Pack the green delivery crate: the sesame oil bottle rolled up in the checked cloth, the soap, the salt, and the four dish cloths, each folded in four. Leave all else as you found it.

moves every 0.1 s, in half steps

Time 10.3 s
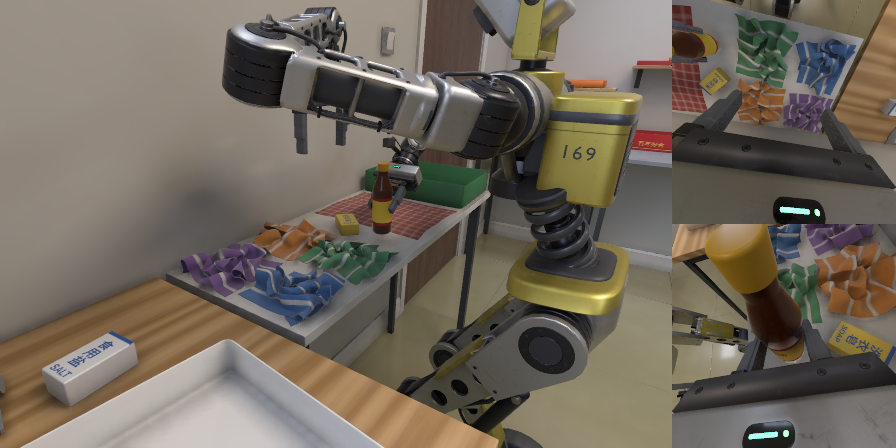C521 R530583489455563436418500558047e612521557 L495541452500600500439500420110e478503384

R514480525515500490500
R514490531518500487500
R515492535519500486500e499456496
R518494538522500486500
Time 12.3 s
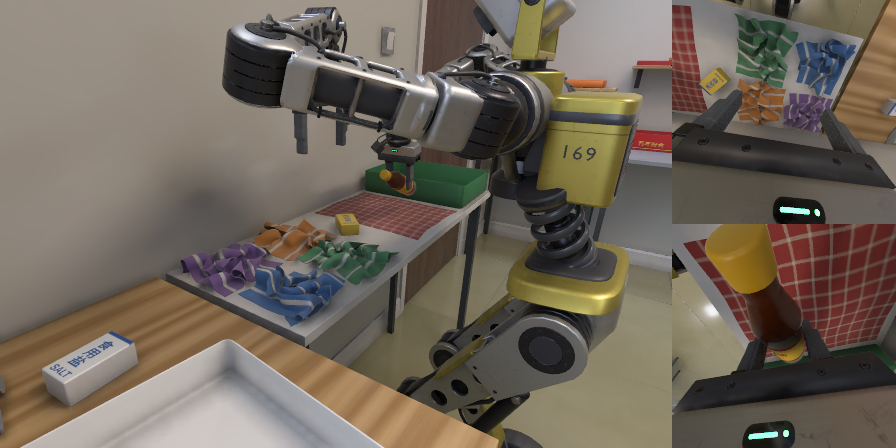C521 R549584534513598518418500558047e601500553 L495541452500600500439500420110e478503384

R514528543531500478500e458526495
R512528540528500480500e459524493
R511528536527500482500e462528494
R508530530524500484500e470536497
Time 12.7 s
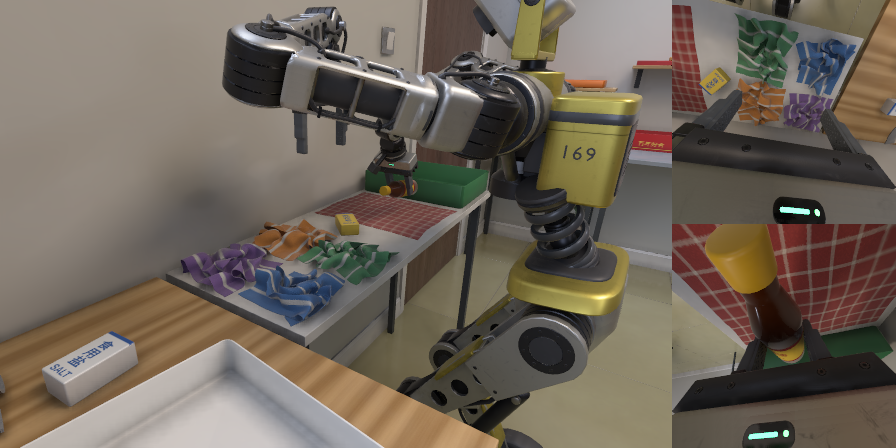C521 R551590543527589538419500558047e592505551 L495541452500600500439500420110e479503384

R507532523519498488500
R506530516512500492500
R504528510506500495500
R501528504503500497500
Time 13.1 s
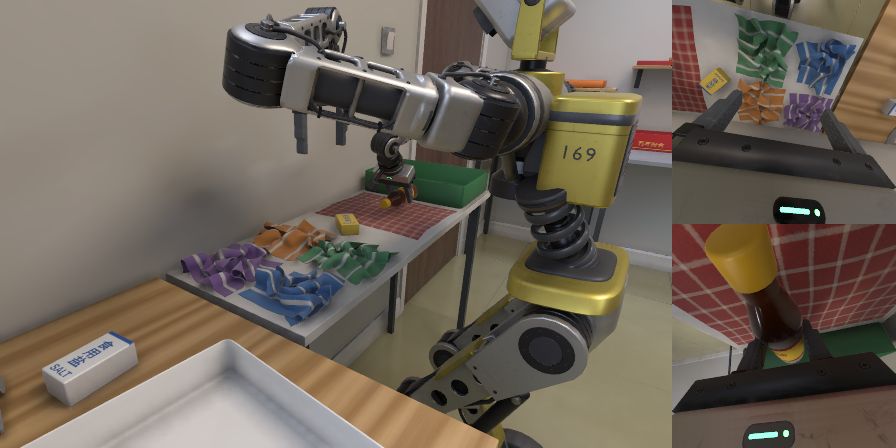C521 R552597547533582546418500558047e587511550 L495541452500600500439500420110e479503384

R500528500e496528501
R499522499e499526501
R500514500e501520501
R499506499e501510501
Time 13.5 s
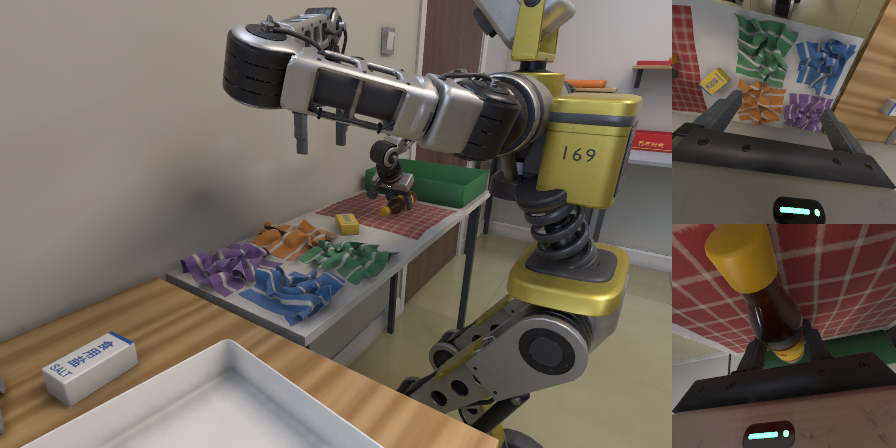C521 R553602547533582547418500558047e586516550 L495541452500600500439500420110e479504384

Re501504501
hold
hold
hold
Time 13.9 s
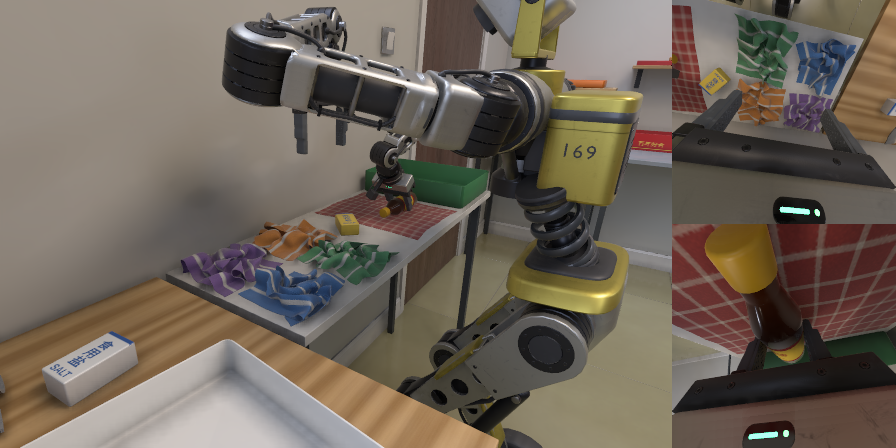C521 R552602547533582547418500558047e587517551 L495541452500600500439500420110e478503384

R500500500
hold
R500502500
R500504500
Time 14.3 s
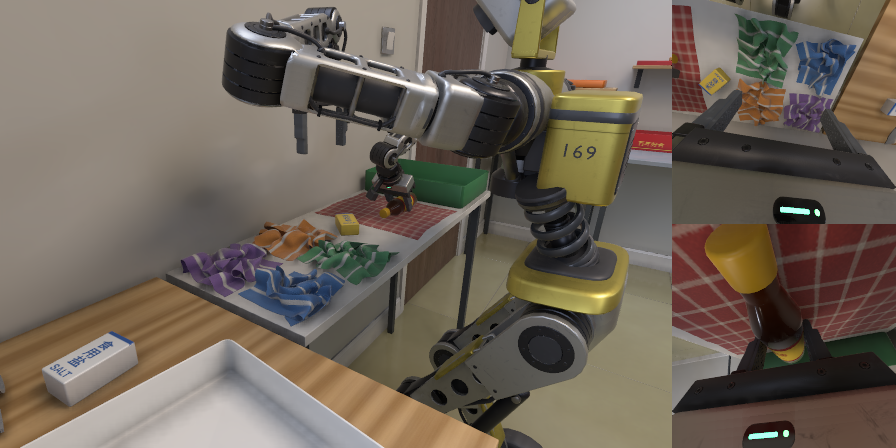C521 R552603547533582547418500558047e587517551 L495541452500600500439500420110e478503384

R500504500
R500502500
R500502500
R500504500
R500506497
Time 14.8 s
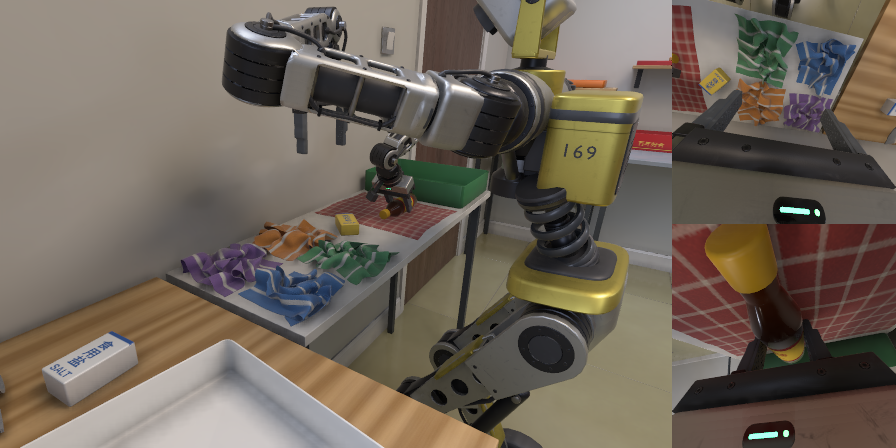C521 R552604547533582547418500558047e586518550 L495541452500600500439500420110e478503384

R500498500
R501498499
hold
hold
hold
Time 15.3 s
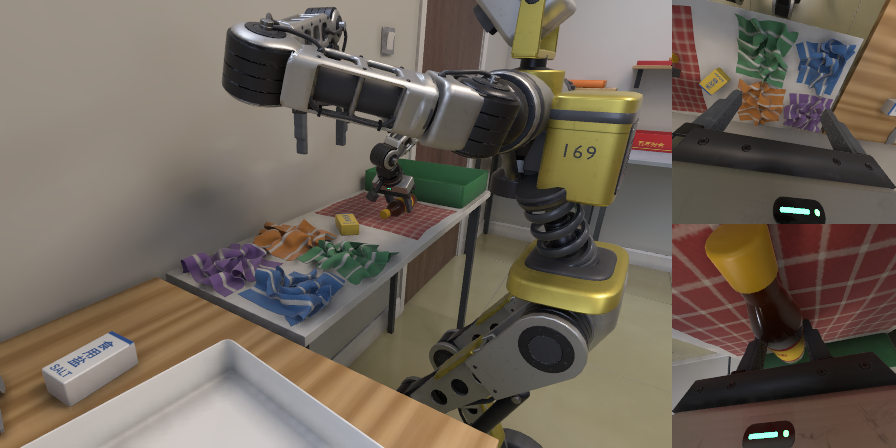C521 R553604547533582547418500558047e586518550 L495541452500600500439500420110e478503384

hold
R500500500500500500510
hold
hold
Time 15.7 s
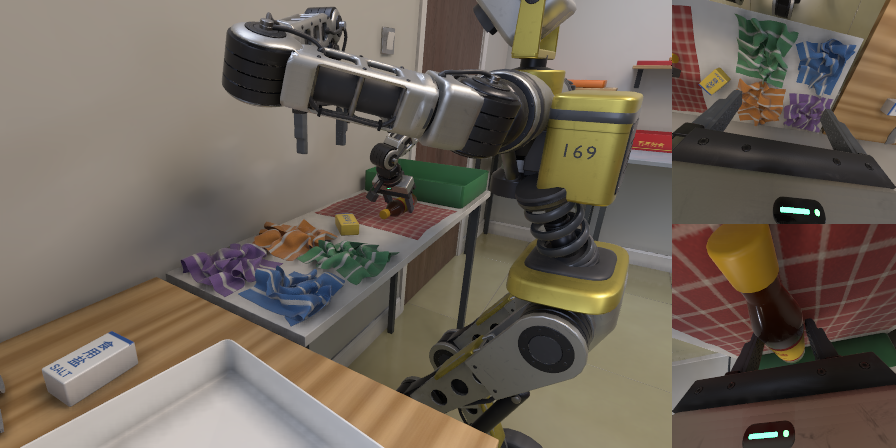C521 R553604547533582547418500558057e586518550 L495541452500600500439500420110e478503384

hold
hold
hold
hold
R500500500500500500495
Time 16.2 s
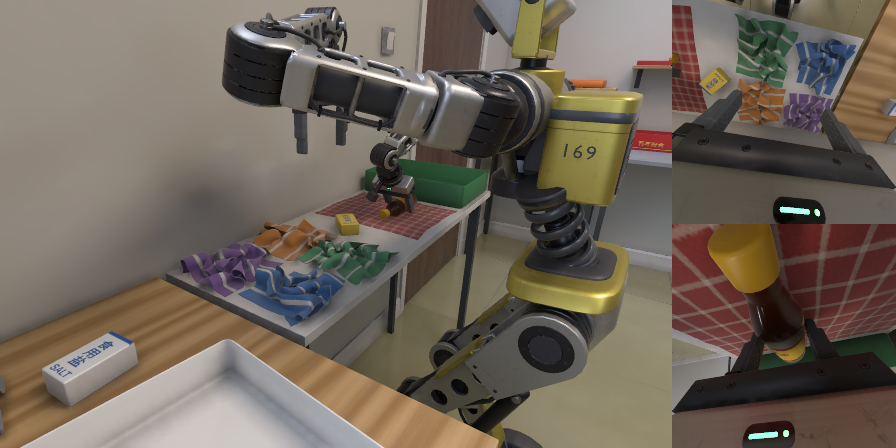C521 R553604547533582547418500558055e586518550 L495541452500600500439500420110e478503384

hold
hold
R500500500500500500506
hold
hold
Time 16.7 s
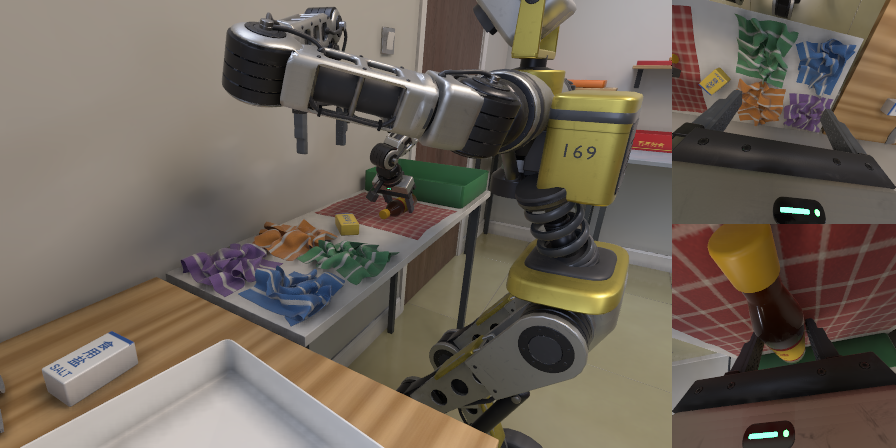C521 R553604547533582547418500558058e586518550 L495541452500600500439500420110e478503384

hold
R500500500500500500508
hold
hold
hold
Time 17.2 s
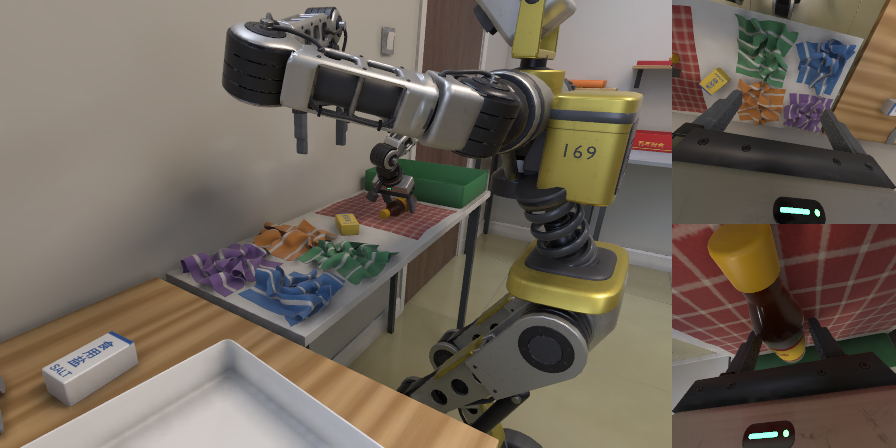C521 R553604547533582547418500558066e586518550 L495541452500600500439500420110e478503384

R496480493497498503500 L514512509500500500493
R490458485491498505500 L529524520500500500480
R486440481485496508500 L542536532
R486438481483494507497 L552544540500500500496
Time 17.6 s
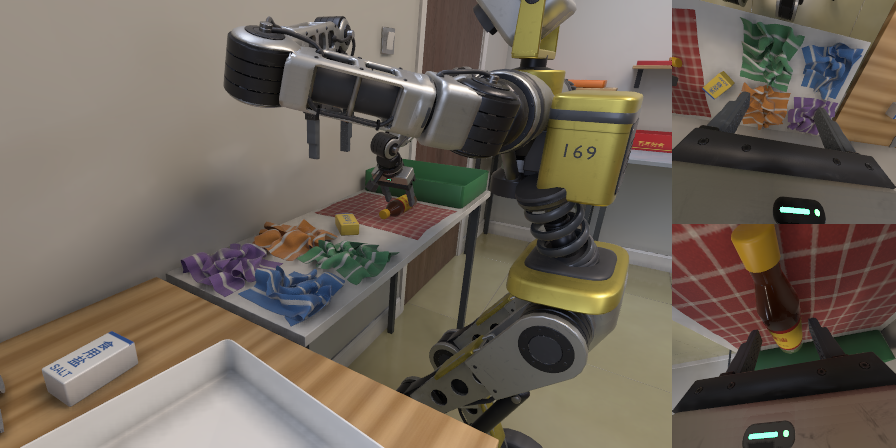C521 R551596544529586542417500556066e590513552 L501546456500600500439500420090e478504389

R494452487483492507500 L554544540
R503470495481490506497 L552540537500500500496
R511482501480484504500 L548534535
R515484502480480504500 L546532534501498499496e504502550
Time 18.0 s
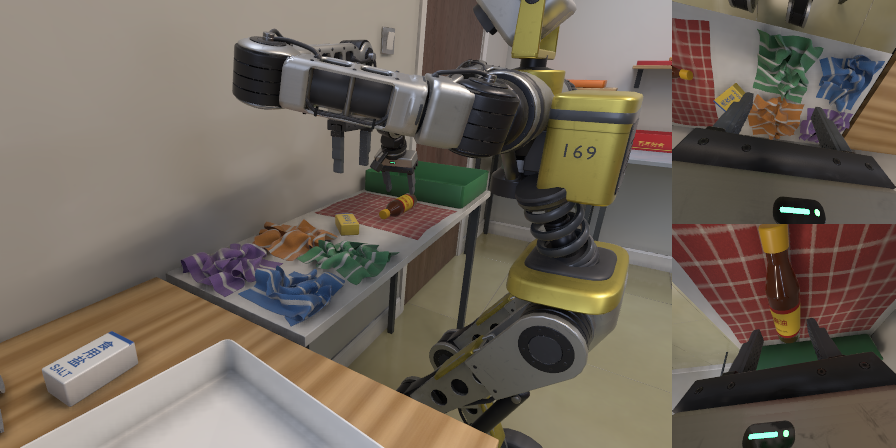C521 R551588543522592532413504549061e599509554 L512554464500600500439500420082e477506401

R522486504481476503500 L545532532
R527488506481474503496 L542530529500498500496
R531490507483470502500 L541528528
R532490509483468502500 L541528531500500500496
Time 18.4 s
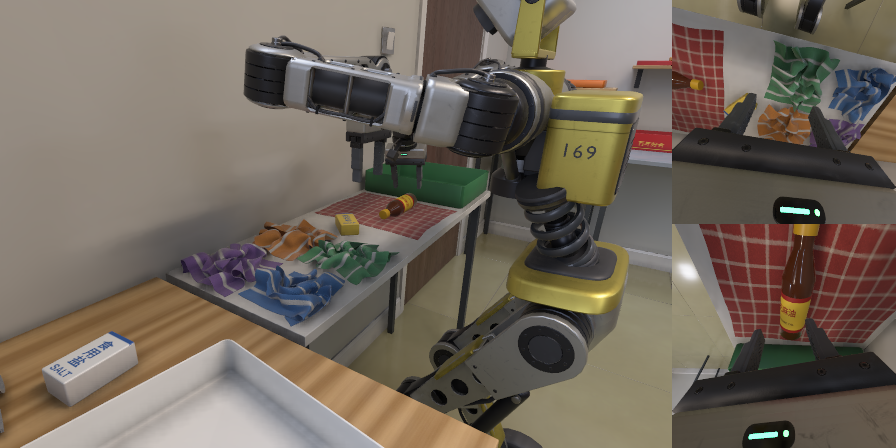C521 R556586544514596523405507530057e612509556 L521561471500600500441500419074e479507412

R535490509483466502500 L539528529500498500500
R536492508484466501496 L538526528500498500497
R536494508486466499500 L538526528
R536494508486464499500 L535528528501500499496
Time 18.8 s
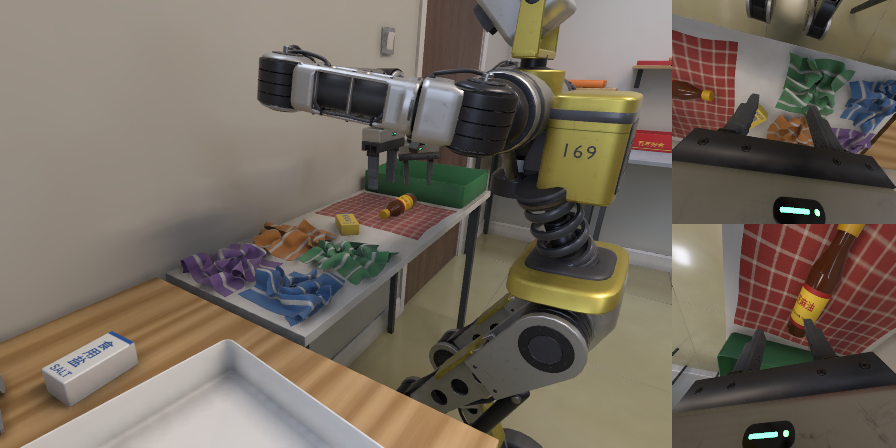C521 R563584545509598515401508507053e626510556 L528566476500600499441499419067e482509423

R535496506487466501500 L535528528501498499500
R534498505490468501496 L535528528500498500496
R532498503493468501500 L535530530
R530500503493470501500 L535532530500500500496
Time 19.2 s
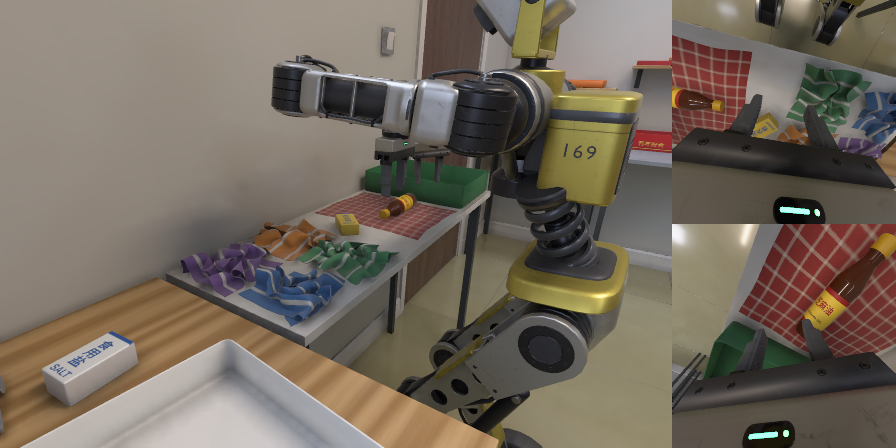C521 R571583547505600508403507479049e638513554 L537573483500600499442499418059e486513432

R527504500493470501500 L534534529
R526508499494470502496 L534532529503500500497
R526512499496470501500 L534534529
R527516500496470501500 L532534530500500500497
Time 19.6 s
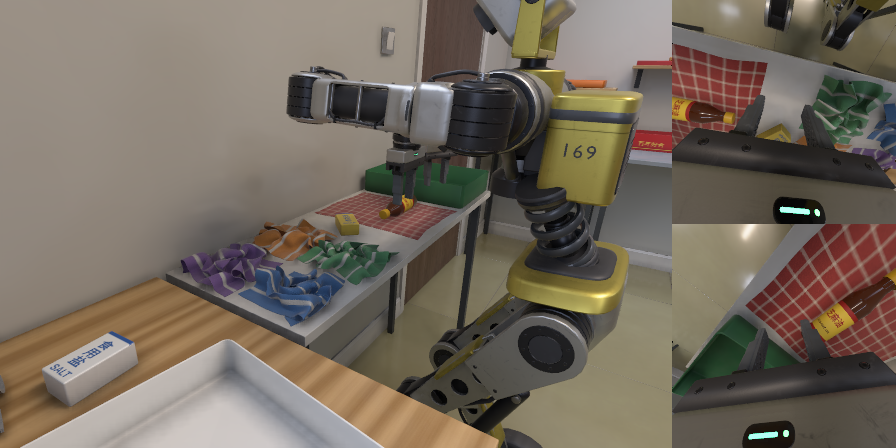C521 R577585547502600505410504457045e646516552 L544580489500600500442500418052e492517440

R526520499496468501500 L532534530
R526522499496468501497 L531536529500500500496
R524524497496468501500 L531536529
R526528496497468500500 L531536529501500499497
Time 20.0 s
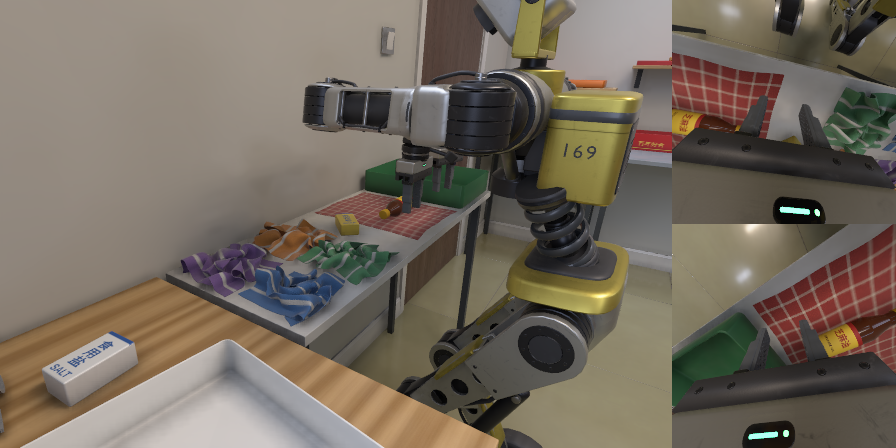C521 R582588546501600502420502440042e652519549 L550587495500600499442499418045e498522448

R526532496497468500500 L529536530
R524532494499468501497 L528536529
R519526497499472501500 L523530523
R513518497499480501500 L515522516
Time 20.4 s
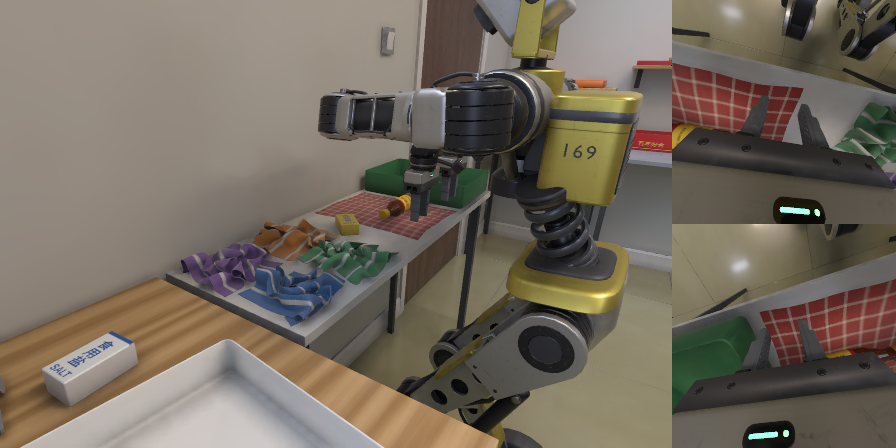C521 R587596545500600500439500421039e657520546 L557595501500600500442500418042e505526453

R507510499500490500500 L508510509
L503504503500500500497
L500500500500500500497
hold
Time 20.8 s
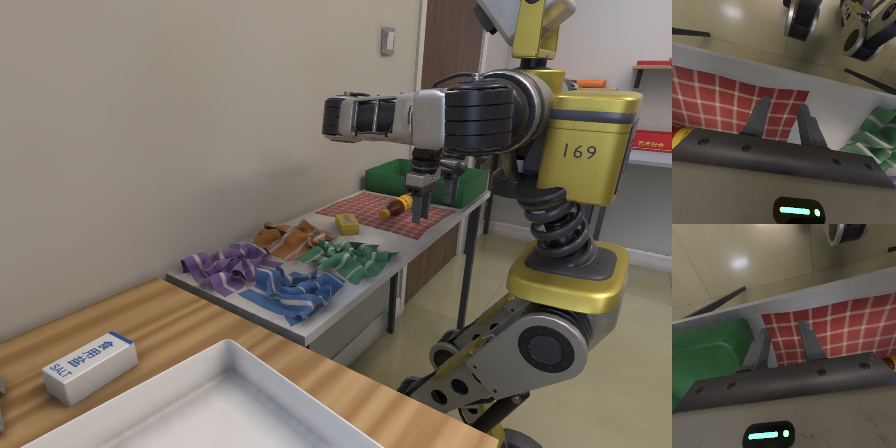C521 R588597545500600500442500418039e658521546 L558597502500600500442500418039e506527454

hold
hold
R500506500 L500506500
R500512500 L500512500
R500520500 L500520500
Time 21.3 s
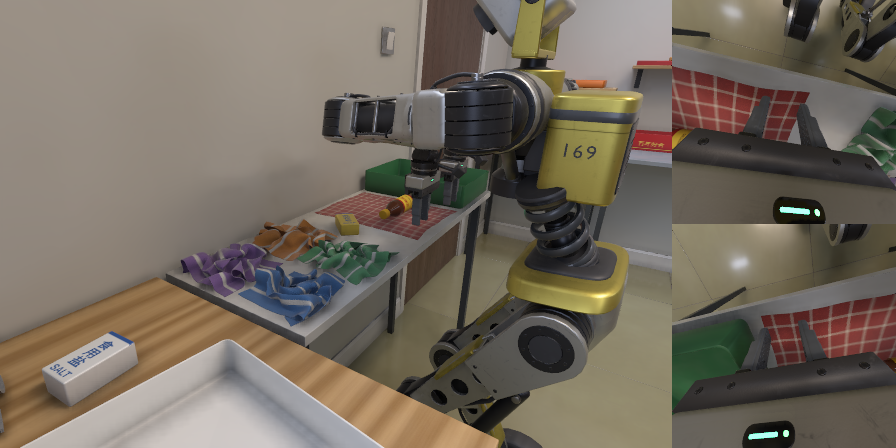C521 R588599545500600500442500418039e657521546 L558599502500600500442500418039e506528454

R500526500 L499524501
R500528500 L499528501
R500526500 L499528501
R500522500 L499522501
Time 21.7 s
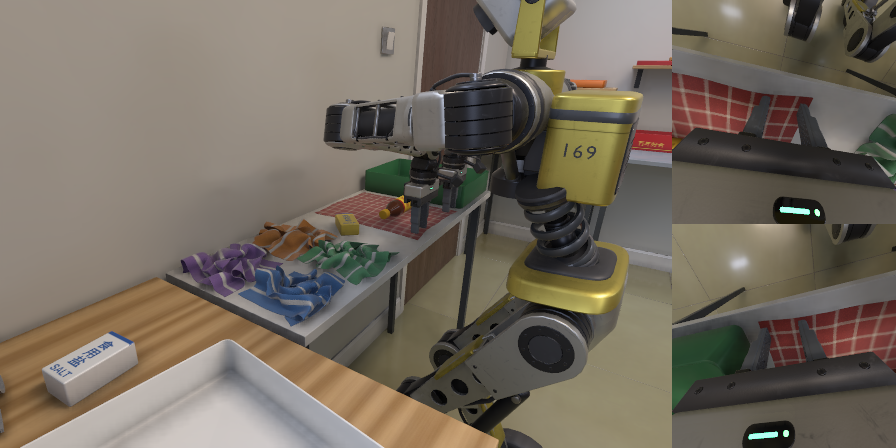C521 R588604545500600500442500418039e655521547 L558604503500600500442500418039e507531454

R500516497 L499516501
R500508500
hold
R500500500
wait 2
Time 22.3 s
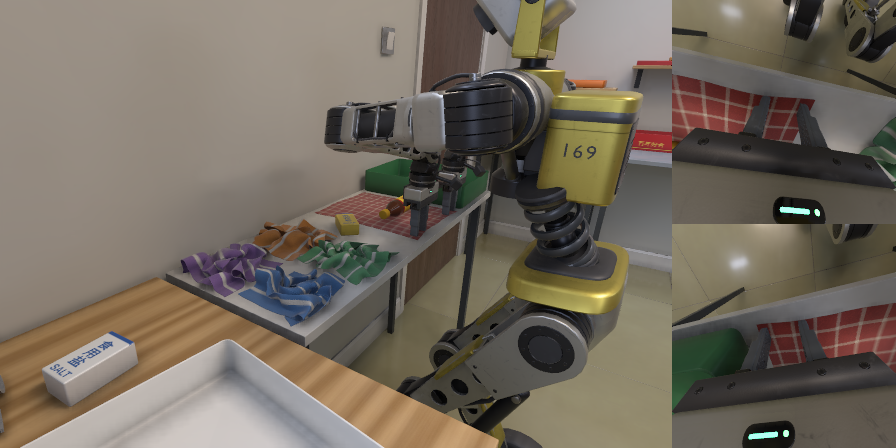C521 R588606545500600500442500418039e654521548 L557606503500600500442500418039e508532454

R500502500 L500502500
R500504500 L500506500
R500506500 L500508500
R500506500 L500506500
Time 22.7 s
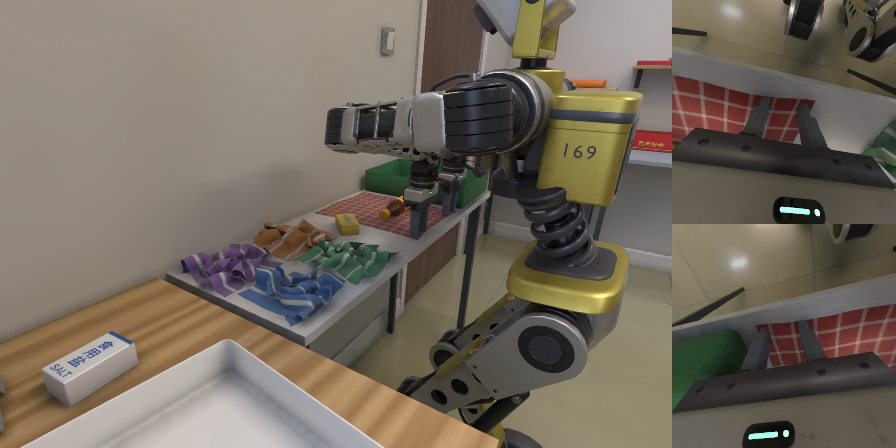C521 R588607545500600500442500418039e654521548 L557606503500600500442500418039e508532454

R500506500 L500506500
R500506500500500500492 L500508500500500500493
R499506499 L501506501
R499506496499500499490 L503506503500500500490
R499506496499500499495 L504506504
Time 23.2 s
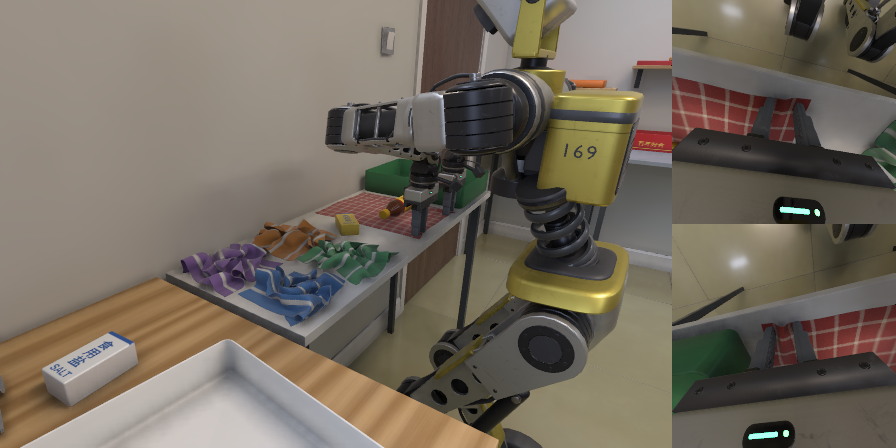C521 R588607545500600500442500418025e653521548 L558606503500600500442500418027e508532454

R499506496500500500497 L504506504500500500493
R498506494 L504506504
R496504493500500500490 L504506504500500500495
R498506494 L505506506
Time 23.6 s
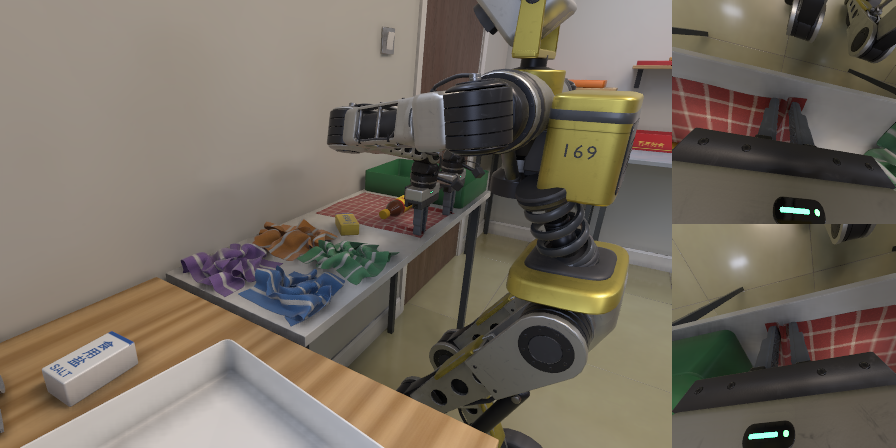C521 R587607544500600501442500418015e652521549 L558606504500600500442500418016e509532455

R496506496499500499495 L505506506500500500494
R498506494 L505506506
R498506494499500501497 L502506506500500500497
R498504494 L502506506
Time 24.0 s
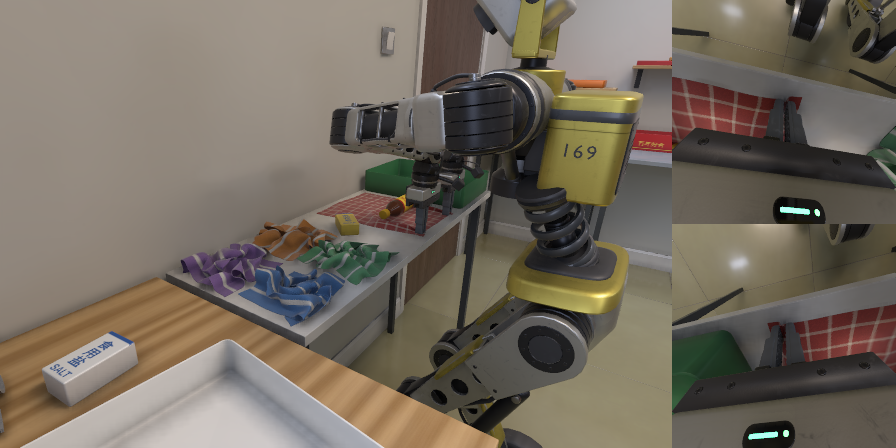C521 R586607543500600500442500418007e652521549 L559606505500600500442500418004e510533456

R498504494 L504506504500500500495
R495506494 L504506504
R495506494 L504506504
L504506504
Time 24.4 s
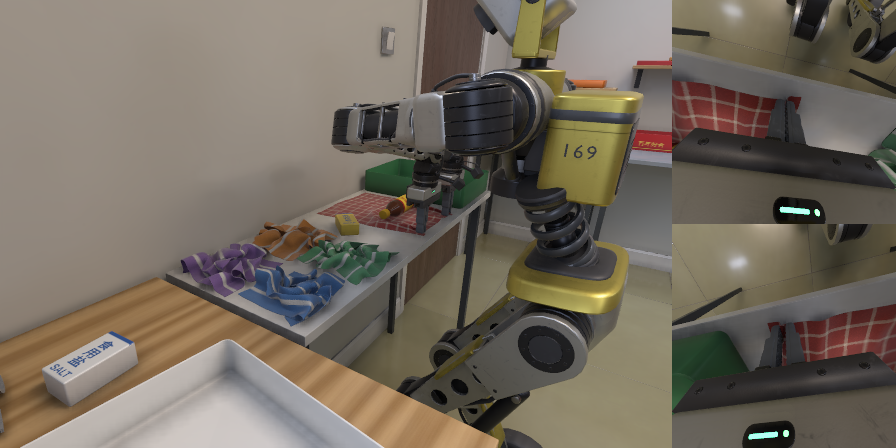C521 R586607542500600500442500418007e651521550 L560606506500600500442500418002e511533456

hold
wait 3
R501504499
R500496500 L499498501
R497488503 L497488503
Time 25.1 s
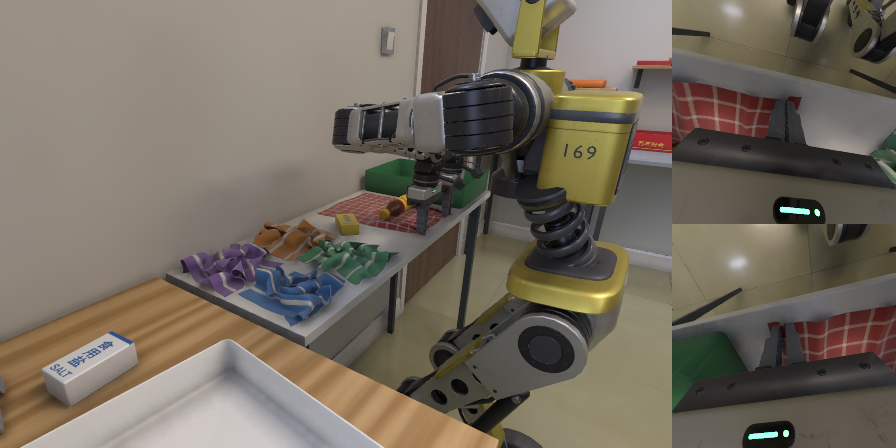C521 R586606541500600500442500418007e651521550 L560606506500600500442500418002e511533457

R494474505 L493476504
R493466507499502499500 L490468506499500499500
R490464509 L488464508
R487466512499500499500 L487466509
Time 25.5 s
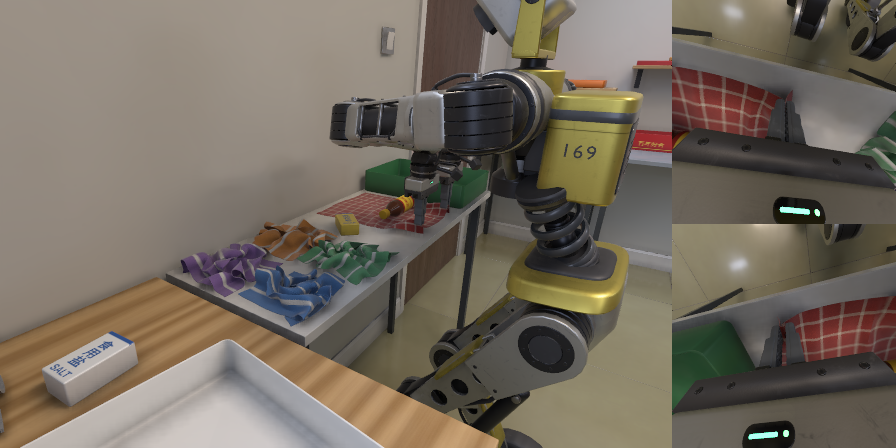C521 R584601543500600499442500419007e651520549 L559601507501600500442500418002e510529456

R484466512499500496500 L485466510
R482468513498500494500 L482468513499500499500
R479470513495500494500 L478470514
R478474514495500494500 L478474514499500499500
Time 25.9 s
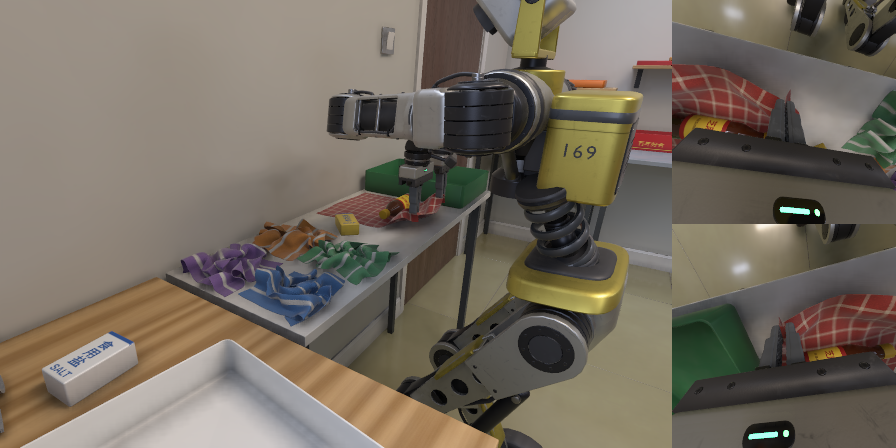C521 R580593546504600497442500419007e648519551 L554593510501600499442500418002e508526456

R476476516496500493500 L479478516
R478478517496500493500 L478480517499500499500
R476482518493500493500 L475482517499500499500
R472484520493500493500 L472482520
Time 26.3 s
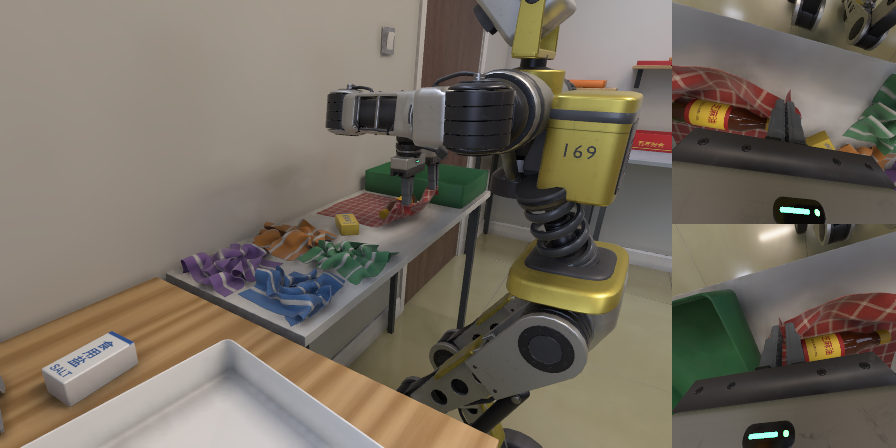C521 R576589549508599494442500419007e641516554 L550589513502600498442500419002e508524456

R470486521495498491500 L470486521499500499500
R472488520495500491500e453482510 L472490520497500497500
R472494520494500490500e447486510 L472494520
R470498521494500490500 L472498520499500499500
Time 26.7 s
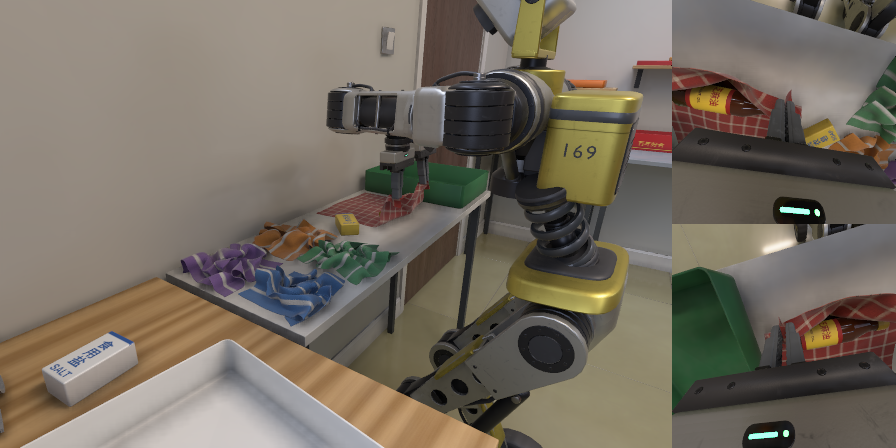C521 R569585554516598489442500419007e630514556 L543586518504600497442500419002e508523456

R472504520492500488500 L472504520499500499500
R470506521492500488500 L472510520499500496500
R472510520492500488500 L472512520
R473514518492500488500 L473514518499500499500
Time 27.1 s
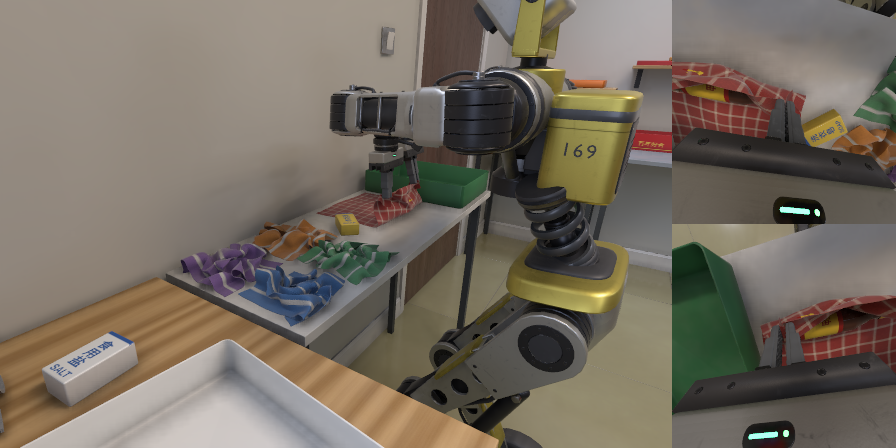C521 R563587558524595483442500419007e618514557 L537588522507600496442500419002e510525457

R478518517492500488500 L476516518499500499500
R479520516494500490500 L479520516499500499500
R481524514493500493500 L479526513499500499500
R481528512495500494500 L484530512499500499500
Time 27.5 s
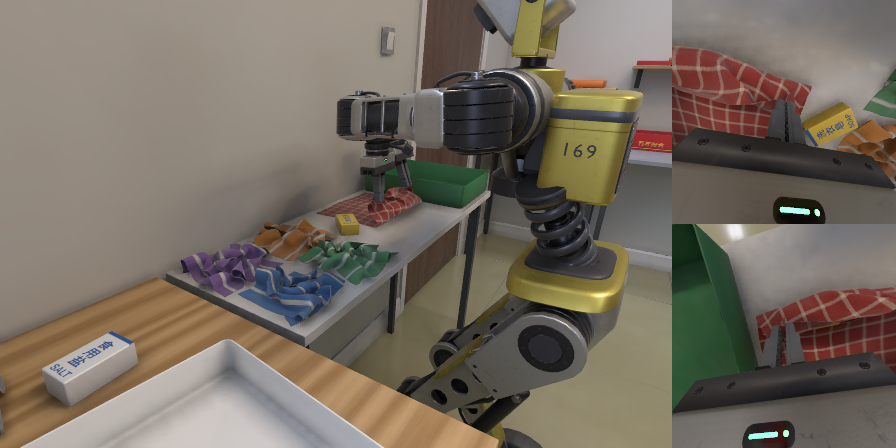C521 R558591561532592477442500419007e607517557 L533592526508600494442500419002e514527459

R485526510498500494500 L487526509
R491520505499500496500 L491520505
R497512503499500499500 L496510504500500500500
L499504501
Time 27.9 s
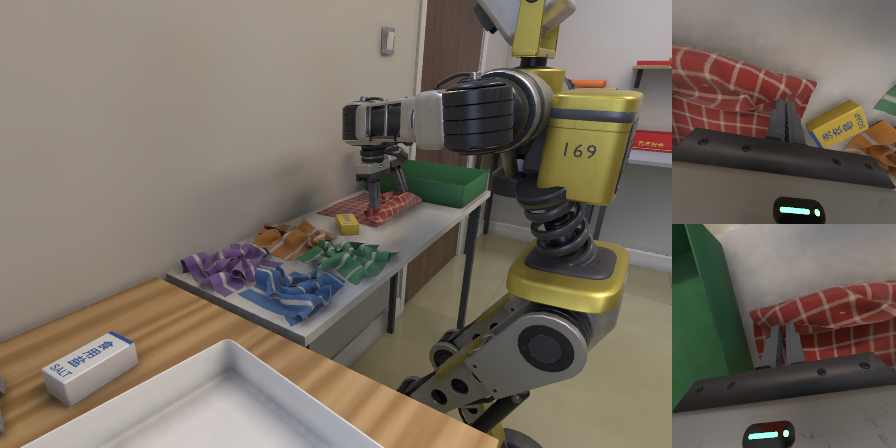C521 R556595563535591475442500419007e601520556 L530596527508599494442500419002e516530460

hold
hold
hold
L499500499500500500510
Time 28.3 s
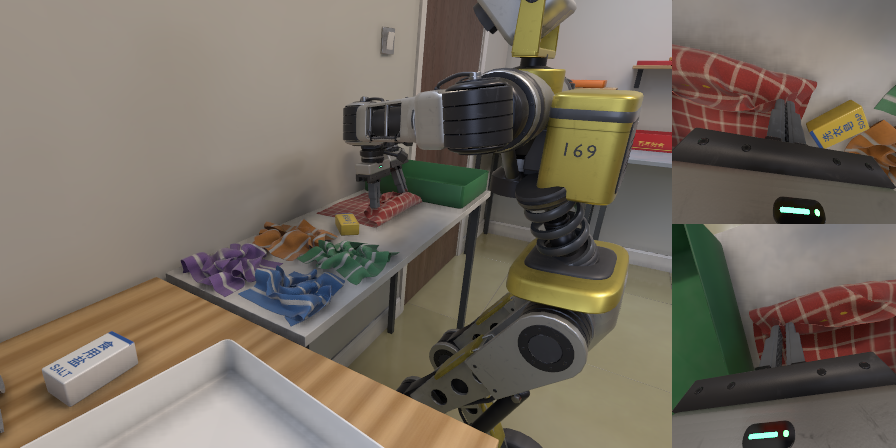C521 R556595563534591475442500419007e602520556 L530596527508599494442500419002e516530460

R500500503499500499508 L496500498500500500514
R501500504 L495500497
R502500506500500500510 L495500497499498499510
R502500506 L495500497
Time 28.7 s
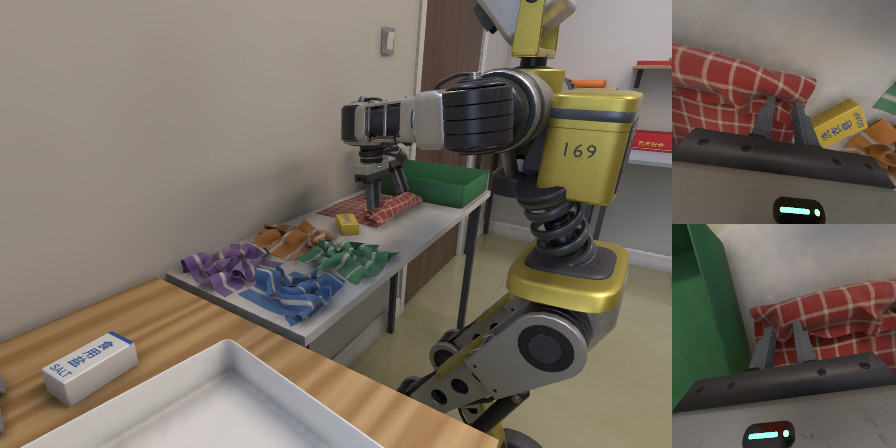C521 R556595563535590475442500419025e601520556 L530596527509599494442500419025e515530459

R501500507500500500505 L495500497500500500505
R494500511 L487500501503500503500
R488498516500500500505 L481498506504500504504
R485498516 L480496507505500506500
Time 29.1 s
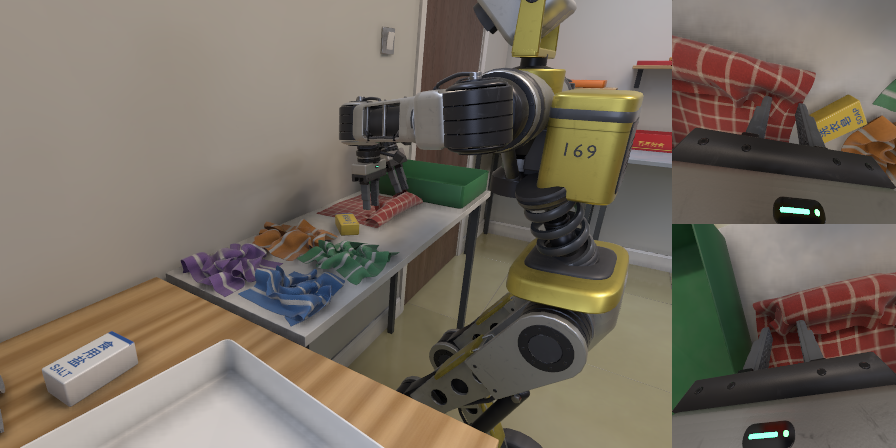C521 R555595566535590475442500419035e599521555 L527596527507600495442500418035e514530459

R488494513503500500500 L480490504504500507500
R490480506507506502500 L483472496504500507500
R491464505512514505500 L487450488505500506500
R492458500516520509500 L487436479505500506500
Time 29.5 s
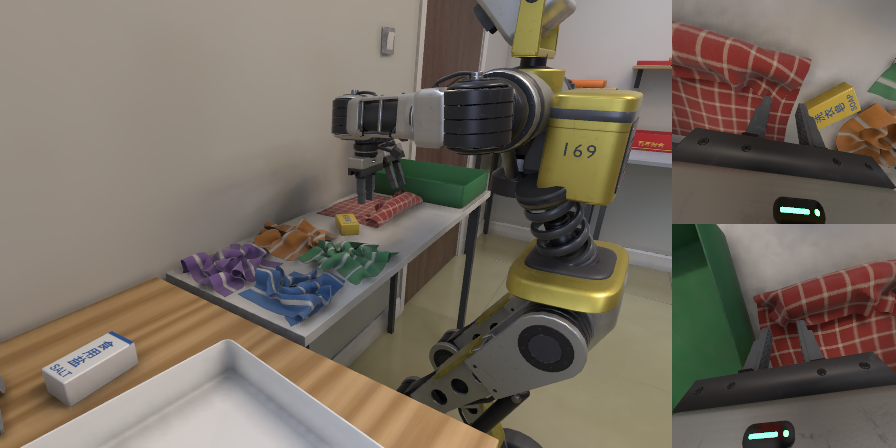C521 R553591568532592478438503422035e599519555 L523590526502600499442500418035e509525456

R492460497518524511504e535462506 L486432475503500503505
R493470495516526509500e531470505 L488440468501500501500
R495482491514526509509 L490452461500500500505
R499488487512528511500 L493460453
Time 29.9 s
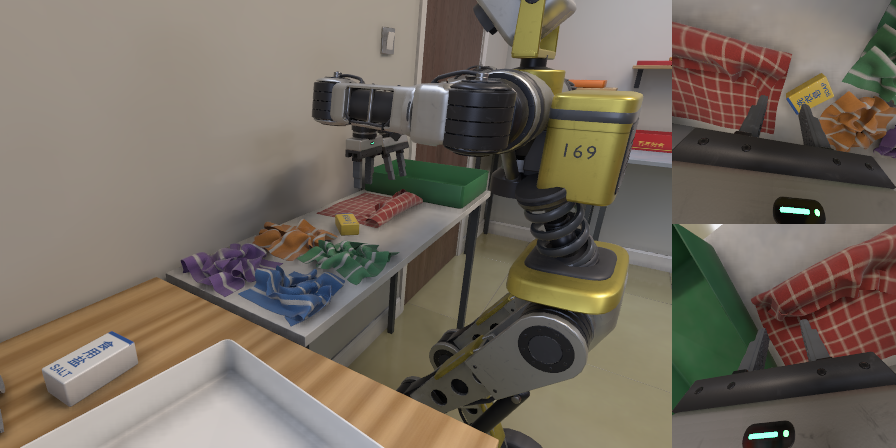C521 R551585567522596484424506435044e606513556 L521578519500600501442501418045e501518450

R502490485512530511504 L496462445499500499504
R504490480512530511500 L498464438
R507492478514530509505 L498466435499500501505
R508494476514532509500 L500470433
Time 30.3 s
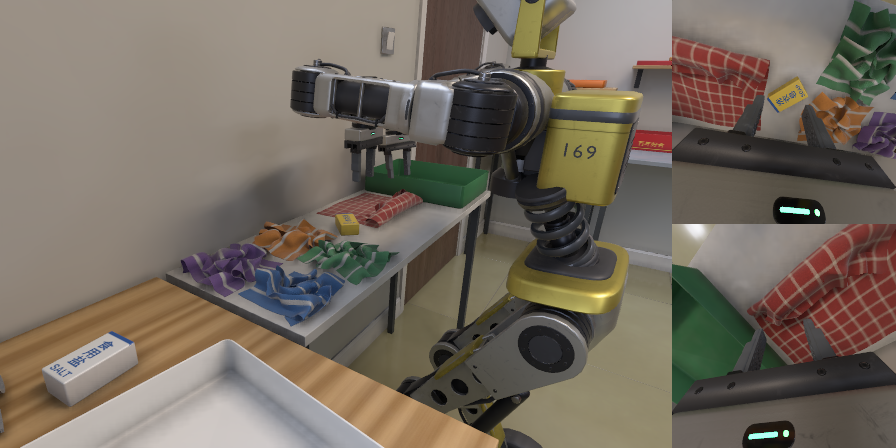C521 R552583563511599490411506454053e615511557 L520570507500600500442500418054e492513440

R510494478512532511505 L500470433499500499504
R510496478511532509500 L497472436499500499500
R508498476511530509500 L495472440500500500504
R507500478509530510500 L492474449
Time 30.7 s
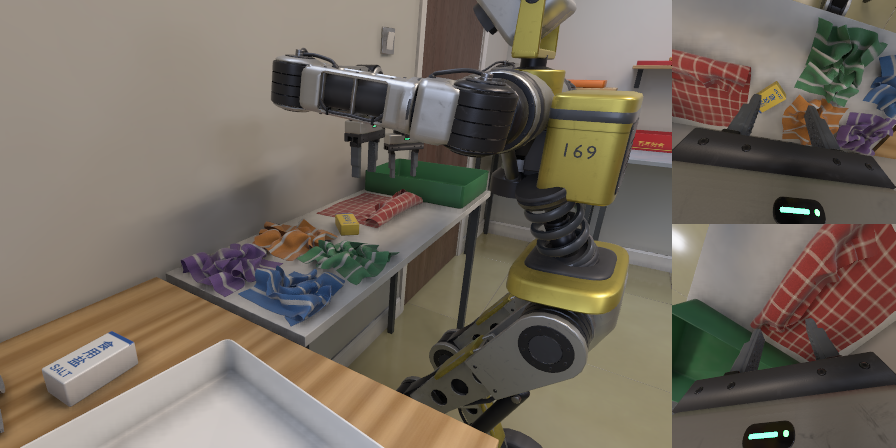C521 R554582558503600498403502476058e623511557 L519563493500600501442501418062e485509429

R507500481509528510504 L490476455497500500503
R505500482508528509500 L488476460
R504502483506528510500 L490476461499500499503
R505502482506528513500 L490476461
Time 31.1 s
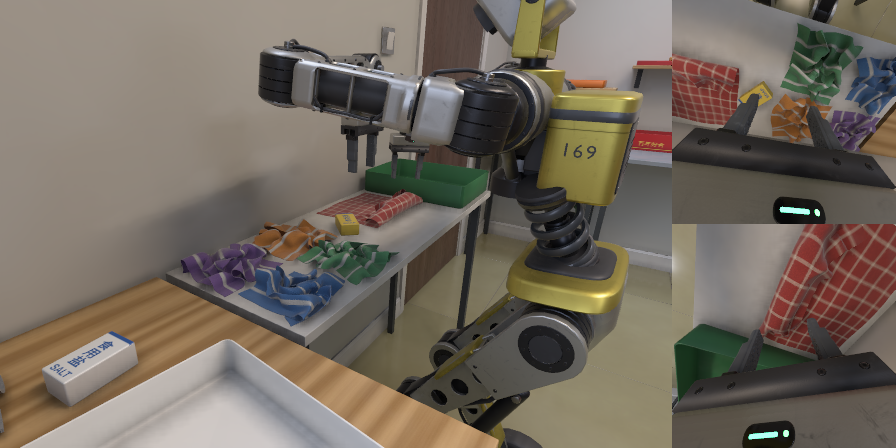C521 R555582554495600504400495497062e628511556 L517558484500600500442500418068e482507421

R505502482505528514503e526502496 L488478462
R504504480505528514500e523498496 L489478464
R502506482505528517500 L488478465500500500505
R502506482505530517500 L489480467
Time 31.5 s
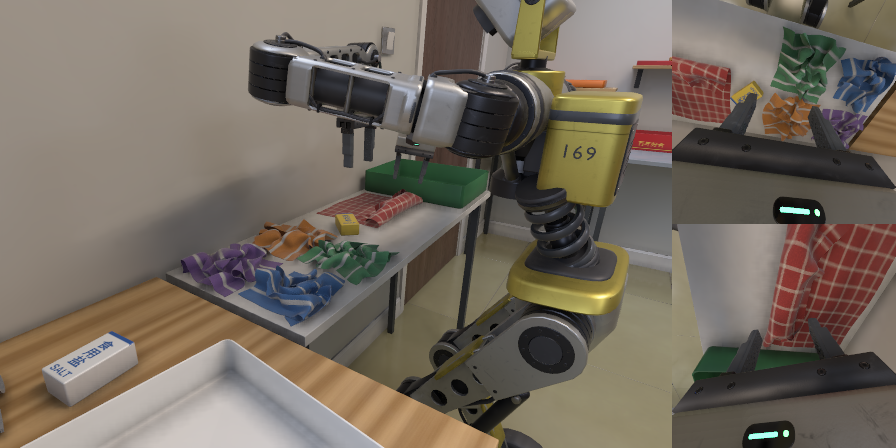C521 R556583550485598511403483517065e634512555 L515553476501600500442501418073e480505413

R505506482503530519500 L489480470500500500503
R504506483502530520500 L488482471
R505508485502530520504 L488484471499500501503
R504510483502528520500 L487484474
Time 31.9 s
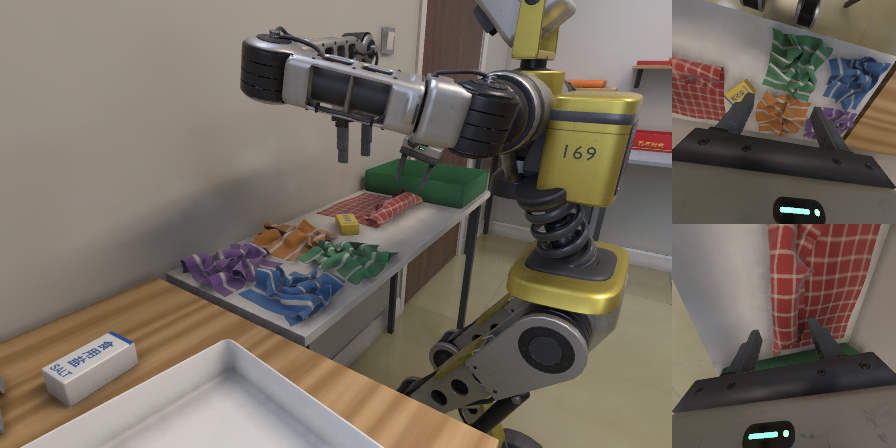C521 R557584546474595517413469538065e639515554 L512549469500600500442500418079e478504406

R504512483502528520500 L487486477
R502508487502524517500 L488488481
R502506490501518513500 L492492488
R500504494 L496496496
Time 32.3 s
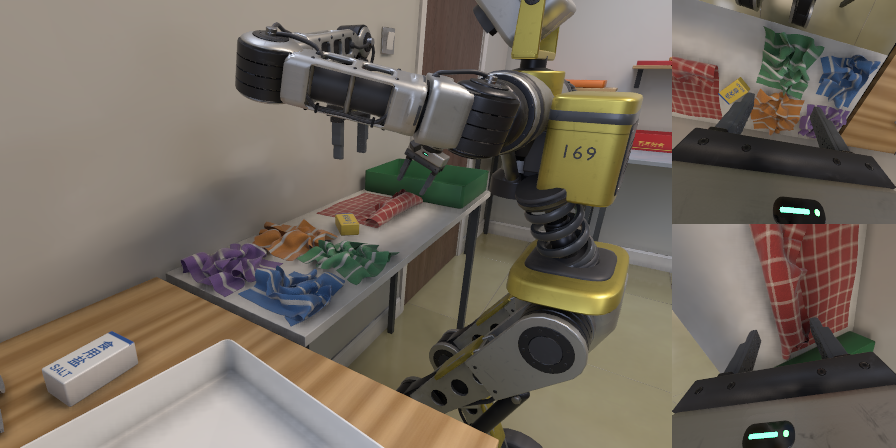C521 R557586543466591524425459552069e642517553 L510547465500600500442500418079e478504402

L499500499
hold
hold
R496506504503500503500
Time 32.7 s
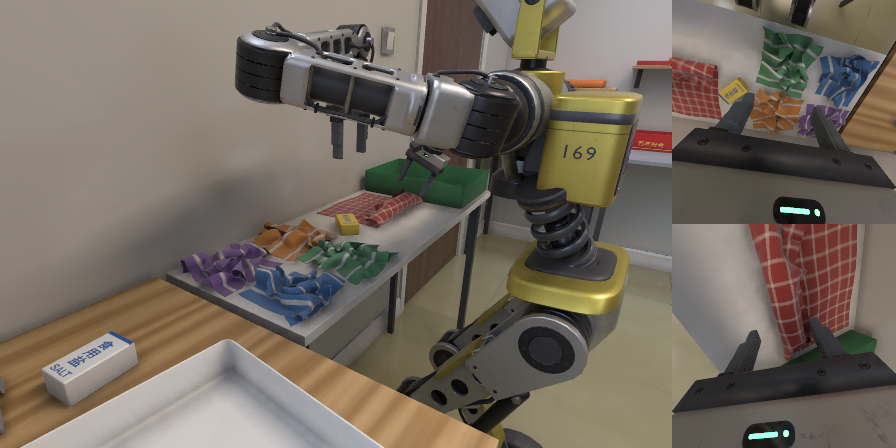C521 R557586543465591524426458552069e642517553 L510547465500600500442500418079e478504401

R490514506505500506500
R487524509505500509500
R484530512506500510500
R482532513507500507500
